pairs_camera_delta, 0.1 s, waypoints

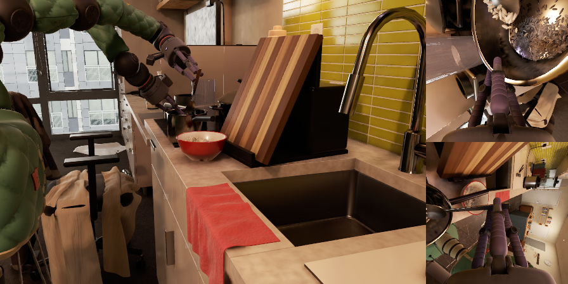R -54 -204 1077, 54 66 -52, 57 -75 -35, 19. L -119 -102 1248, 61 56 55, -11 76 -64, 14. Camera 1205, 0 -97 -24

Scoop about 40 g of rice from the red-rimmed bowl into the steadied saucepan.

R: position x=+0 y=-4 z=-1 rotation rx=-1.1 ry=+0.3 rz=-0.2 grip=-19 | L: position x=+1 y=+0 z=+1 rotation rx=+0.9 ry=-0.3 rz=+0.4 grip=-7
